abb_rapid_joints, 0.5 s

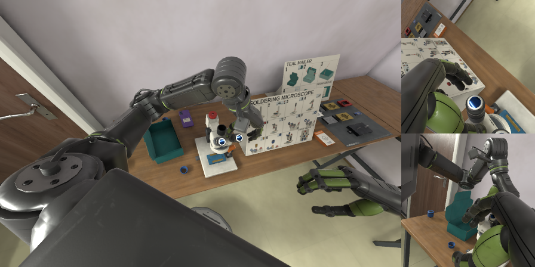R joints 1 57 7 127 133 -75 -31, 255 -165 332, -35 62 -70, 30 79 54, 46, tips 15 16 124, 24 77 126, 7 77 125, -10 40 66, -21 39 59. L joints 66 26 -54 121 68 -97 19, 384 31 296, -1 17 -99, -48 86 16, 63, tips 15 -8 124, 24 -86 125, 6 -86 125, -10 -42 60, -22 -40 55. Torso joints 462. Base. Head 26 53. Camera 88 32 662, 53 27 -80, 44 -90 0
T_ROB_R: MoveAbsJ [1.1,57.0,6.7,127.4,133.0,-74.8,-30.6], vmax, fine, tool0;
T_ROB_R: g_MoveTo 45.9;
T_ROB_R: Set_thumb [15.0,16.2,124.3];
T_ROB_R: Set_index [23.7,77.3,125.5];
T_ROB_R: Set_middle [6.5,76.9,125.2];
T_ROB_R: Set_ring [-10.0,40.2,66.1];
T_ROB_R: Set_little [-21.2,39.4,59.3];
T_ROB_L: MoveAbsJ [66.2,26.0,-53.8,121.4,67.9,-97.2,18.9], vmax, fine, tool0;
T_ROB_L: g_MoveTo 63.1;
T_ROB_L: Set_thumb [14.6,-7.7,124.4];
T_ROB_L: Set_index [23.7,-86.0,125.1];
T_ROB_L: Set_middle [5.7,-85.5,124.7];
T_ROB_L: Set_ring [-9.8,-42.1,60.2];
T_ROB_L: Set_little [-21.9,-40.1,54.7];
Set_torso [462.3];
Set_base [0.0,0.0,0.0];
Set_head [26.4,53.3];

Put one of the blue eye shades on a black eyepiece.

T_ROB_R: MoveAbsJ [1.0,56.9,6.7,127.4,132.9,-74.8,-30.8], vmax, fine, tool0;
T_ROB_R: g_MoveTo 46.3;
T_ROB_R: Set_thumb [14.9,16.3,124.3];
T_ROB_R: Set_index [24.0,78.0,125.5];
T_ROB_R: Set_middle [6.5,77.7,125.2];
T_ROB_R: Set_ring [-10.1,40.2,65.9];
T_ROB_R: Set_little [-20.9,39.5,59.4];
T_ROB_L: MoveAbsJ [83.9,24.4,-54.4,115.8,82.5,-99.0,23.6], vmax, fine, tool0;
T_ROB_L: g_MoveTo 64.8;
T_ROB_L: Set_thumb [14.7,-6.1,124.3];
T_ROB_L: Set_index [23.6,-87.3,125.0];
T_ROB_L: Set_middle [5.7,-86.8,124.6];
T_ROB_L: Set_ring [-9.7,-39.9,65.8];
T_ROB_L: Set_little [-21.0,-39.1,59.3];
Set_torso [463.7];
Set_base [0.0,0.1,0.0];
Set_head [26.3,53.3];
